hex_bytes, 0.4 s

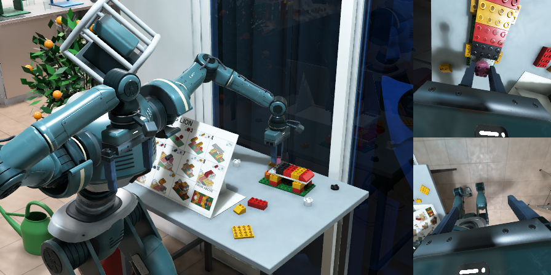R -184 551 1046, 0 100 0, -54 0 -84, 110. L 241 889 1786, 0 100 0, -60 0 -80, 30. Base. Camera 988, -1 41 91, 100 3 0

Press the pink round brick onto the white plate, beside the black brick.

8008008008008008000007F880C85E800800800FFF800800800
